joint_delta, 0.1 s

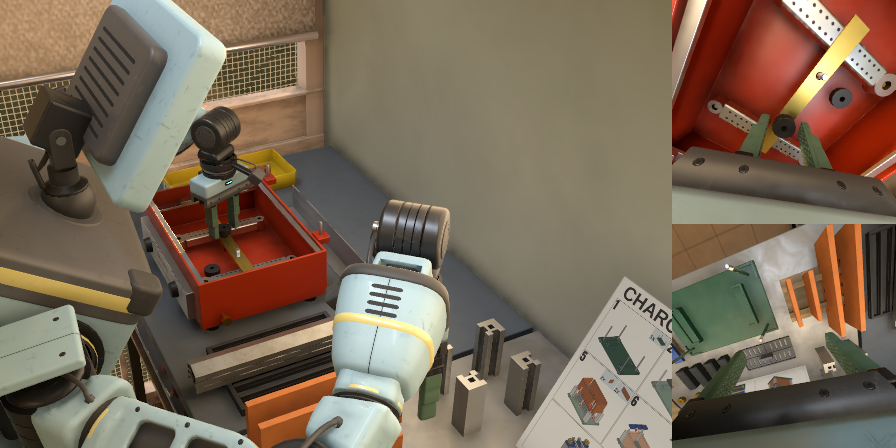R joints 129 56 -70 104 -78 115 -129, 477 -318 242, 0 0 -100, 0 100 0, 110. L joints 117 75 -83 122 91 -93 165, 420 361 79, 0 0 -100, -88 -47 0, 41. Torso joints 345. Base. Camera 107 -1007 943, 32 79 -53, 93 -37 0

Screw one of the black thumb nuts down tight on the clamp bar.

L500500500500500500501463 B500500500
